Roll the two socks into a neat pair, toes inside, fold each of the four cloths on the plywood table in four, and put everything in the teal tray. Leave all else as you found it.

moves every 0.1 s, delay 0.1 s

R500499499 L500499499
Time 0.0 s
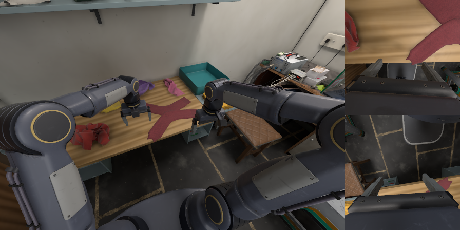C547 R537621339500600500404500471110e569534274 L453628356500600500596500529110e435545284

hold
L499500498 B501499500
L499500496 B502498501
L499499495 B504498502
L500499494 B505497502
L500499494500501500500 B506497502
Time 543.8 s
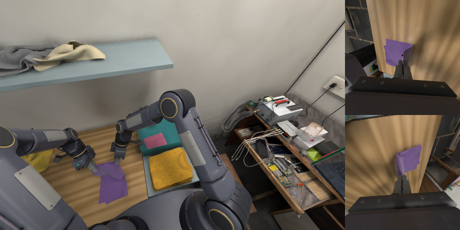C547 R424666316467585460528468409002e503564321 L399669308527593474472534590002e404552276

R495526529499500499500 L494524526494500498500
R495526530 L493523526494500498500
R495524530499500499500 L493522527493500498500
R494523532499500499500 L493520528493499497500
R494522534498500499500 L492520530493499497500
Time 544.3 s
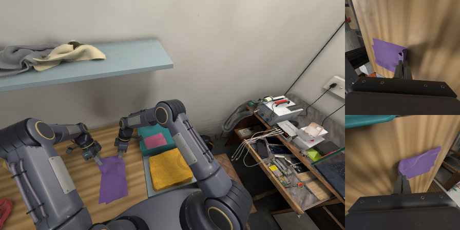C547 R420679331468585458527466410002e497580328 L395682322531587462474546585002e401571293

R493520534498500499500 L491518531493499497500
R494519533498500499500 L492516530493500497500
R497512522 L495509519
L499501506499500500500
hold
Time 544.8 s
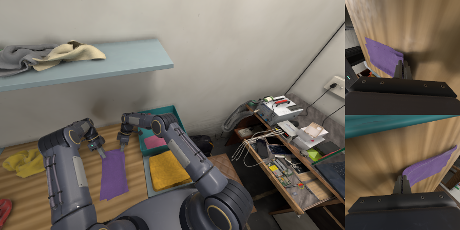C547 R416688345469584455527462411002e491602330 L392690335536581454476556580002e401597304

L501497499
hold
L500498500500500500510
L501497500500500500507
L501497499
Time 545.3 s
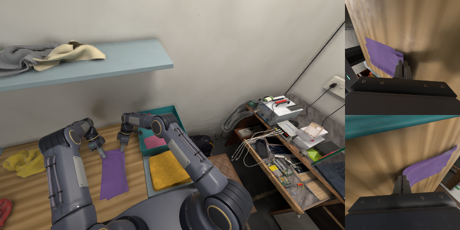C547 R416688345469584455527462411002e491602330 L392690335536581454476556580002e400597304

hold
L501498499500500500503
hold
hold
hold
hold
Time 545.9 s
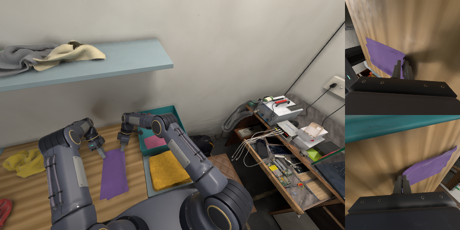C547 R416688345470584455527462411002e491602330 L391690335536581454476556579012e400597304

hold
L501498500
L499495503
L497492505
L494487508
L493483510
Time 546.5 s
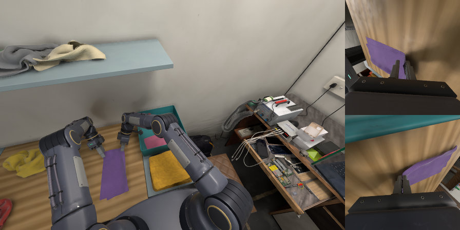C547 R416688345470584455527463411002e491602330 L390688336536581454476556579015e400598305

L494480509
L496480506500500501497
L498479502503500502500
L501478497505500503495
L503476492506501503500
